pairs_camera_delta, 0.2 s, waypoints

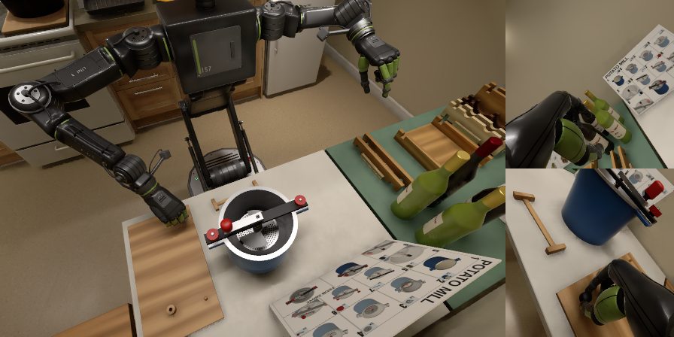R -236 154 792, 0 59 81, 82 46 -33, 5, tips 15 33 124, 16 62 125, 6 44 69, -10 40 61, -21 40 55. L 335 -212 669, 28 81 51, -34 -41 84, 31, tips 15 -15 124, 16 -78 126, 6 -43 74, -10 -40 66, -21 -39 60. Base. Camera 759, 0 -58 -81

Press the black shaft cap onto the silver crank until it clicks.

R: position x=+5 y=-9 z=-12 grip=-5 thumb thumb_x=+1 thumb_y=+9 thumb_z=-2 index index_x=+1 index_y=-10 index_z=-3 middle middle_x=+0 middle_y=+0 middle_z=-4 ring ring_x=+0 ring_y=+1 ring_z=-3 little little_x=+0 little_y=+0 little_z=-2 | L: position x=+0 y=+0 z=+0 rotation rx=+0.0 ry=+0.0 rz=+0.1 grip=-1 thumb thumb_x=+0 thumb_y=-1 thumb_z=+0 index index_x=+0 index_y=+1 index_z=+0 middle middle_x=+0 middle_y=+0 middle_z=+0 ring ring_x=+0 ring_y=+0 ring_z=-1 little little_x=+0 little_y=+0 little_z=+0 | base forward=+0 left=+0 turn_left=+0.0
